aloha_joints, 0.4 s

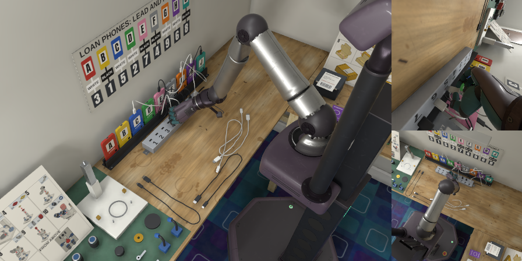R joints 0 56 3 106 -55 -45 -67, 615 127 61, 87 4 -49, -17 96 -23, 5, tips 18 33 107, 18 59 108, 7 45 65, -10 42 58, -21 41 53. Torso joints 685. Base. Camera -175 811 1168, 45 -47 -76, -72 -69 0
[0.007, 0.981, 0.051, 1.844, -0.955, -0.777, -1.163, 0.05, 0.018, 0.033, 0.107, 0.018, 0.059, 0.108, 0.007, 0.045, 0.065, -0.010, 0.042, 0.058, -0.021, 0.041, 0.053, 0.685, 0.000, 0.000, 0.000]

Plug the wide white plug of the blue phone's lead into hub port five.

[0.076, 1.025, 0.080, 1.819, -1.036, -0.871, -1.076, 0.00, 0.017, 0.035, 0.105, 0.019, 0.054, 0.106, 0.007, 0.045, 0.065, -0.010, 0.042, 0.057, -0.021, 0.041, 0.053, 0.685, 0.000, 0.000, 0.000]
